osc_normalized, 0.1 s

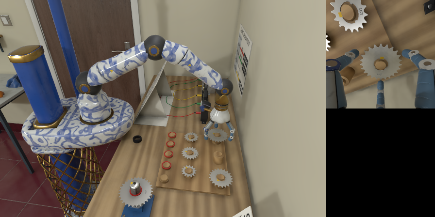R 639 -50 882, 0 0 -100, 91 40 0, 109, tips 0 -63 146, 54 31 146, -54 31 146. Base. Camera 403 -838 1553, -2 84 -55, 100 0 -3

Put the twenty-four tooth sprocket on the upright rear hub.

[0.000, 0.000, 0.000, 0.000, 0.000, 0.000, -0.54, 0.000, 0.000, 0.000, 0.000, 0.000, 0.000, 0.000, 0.000, 0.000, 0.000, 0.000, 0.000]
